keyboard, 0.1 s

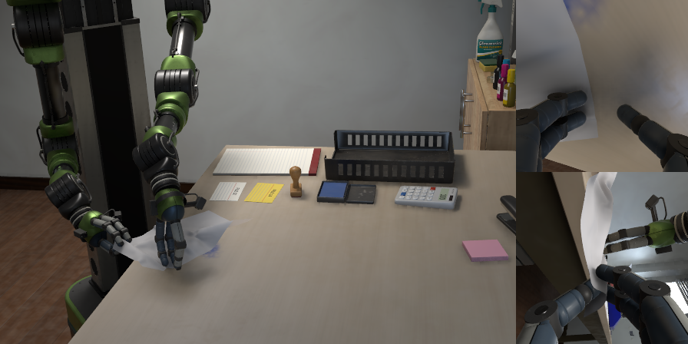R -355 708 1424, 73 0 -68, 1 -100 0, 0, tips 0 -5 145, 12 3 147, -12 3 147. L -218 690 1288, 1 96 -27, 46 -25 -85, 31, tips 0 24 145, 12 -24 147, -12 -23 147. Camera 714, -2 36 93, 100 6 0

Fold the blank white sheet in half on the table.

-
